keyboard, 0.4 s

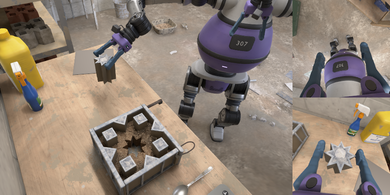R -157 490 663, -72 50 -49, -56 1 83, 86. L 419 398 734, 0 100 0, -98 0 20, 100. Camera 1570, 3 73 68, 100 -4 0

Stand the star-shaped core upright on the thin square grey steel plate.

R> a35 f13 w81 e4 x9
